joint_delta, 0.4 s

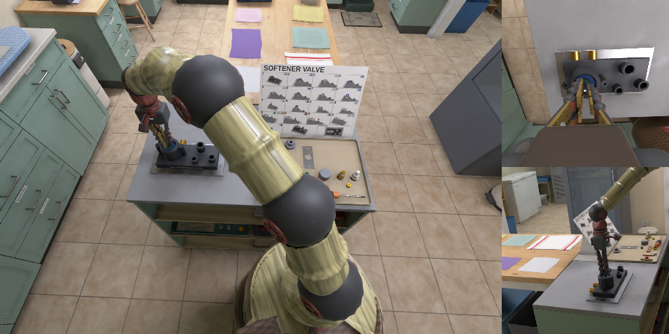R joints -24 34 18 71 0 57 45, 670 293 130, -1 0 -100, -36 -93 0, 9. Torso joints 266. Camera 45 174 861, 49 -17 -86, -32 -95 1

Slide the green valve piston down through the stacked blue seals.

R500502503501500493500498
